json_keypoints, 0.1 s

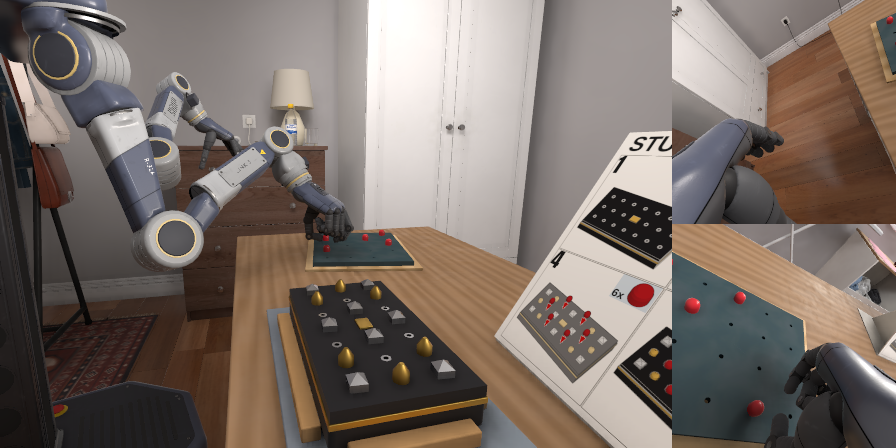R 503 -265 39, 0 -1 -100, 67 -74 1, 12, tips 17 28 106, 17 66 108, 6 43 74, -10 40 66, -21 39 59. L 402 175 194, 0 -1 -100, -100 0 0, 96, tips 15 12 123, 21 -106 124, 4 -106 125, -13 -107 122, -28 -104 102. Base. Camera 108 -942 248, 51 83 -21, 85 -52 0
{"right": {"points": [503.3, -264.5, 159.3, 492.7, -253.6, 39.2, 514.1, -277.1, 39.3], "thumb": [17.3, 28.0, 106.2], "index": [17.5, 66.3, 108.0], "middle": [6.3, 43.3, 74.0], "ring": [-9.7, 39.9, 65.9], "little": [-21.4, 39.2, 59.5]}, "left": {"points": [401.2, 176.6, 314.2, 343.7, 175.2, 193.9, 459.7, 174.8, 194.4], "thumb": [15.1, 12.0, 123.1], "index": [21.1, -105.7, 124.2], "middle": [4.0, -106.2, 125.3], "ring": [-12.5, -106.9, 121.5], "little": [-28.1, -104.4, 102.2]}, "base": [0.0, 0.0, 0.000]}

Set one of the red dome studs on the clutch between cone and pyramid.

{"right": {"points": [508.9, -251.0, 153.4, 498.5, -239.7, 33.3, 519.9, -263.0, 33.4], "thumb": [17.3, 28.1, 106.2], "index": [17.1, 65.8, 108.0], "middle": [6.1, 43.4, 73.7], "ring": [-9.8, 39.8, 65.5], "little": [-21.2, 39.3, 59.6]}, "left": {"points": [401.0, 176.4, 314.1, 343.5, 175.1, 193.9, 459.5, 174.7, 194.4]}, "base": [0.1, -0.1, 0.000]}
